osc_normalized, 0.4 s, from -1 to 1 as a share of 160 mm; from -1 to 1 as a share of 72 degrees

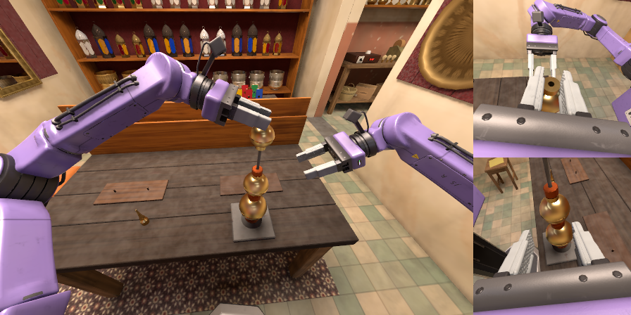R 458 -163 320, -7 86 -50, 100 8 0, 57. L 450 -32 461, -7 -94 -34, -100 8 -4, 25. Base. Head 4 41. Camera 135 5 623, 75 5 -66, 7 -100 0

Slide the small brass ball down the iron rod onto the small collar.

[0.000, 0.000, 0.000, 0.000, 0.000, 0.000, -0.20, -0.001, 0.000, -0.028, 0.000, 0.000, 0.000, 1.00, 0.000, 0.000, 0.000, 0.000, 0.000]
